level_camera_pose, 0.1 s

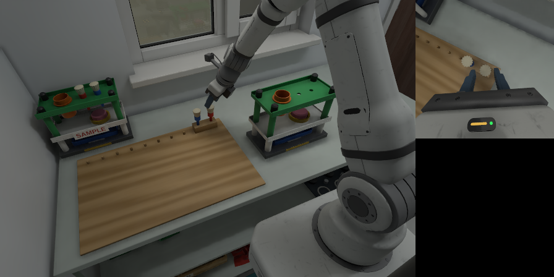R -10 540 767, -37 88 28, 60 0 80, 42. Base. Camera 674, -3 69 72, 100 5 0
R497635442463588528560500580042 B500500500

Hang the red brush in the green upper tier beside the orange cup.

R497638442
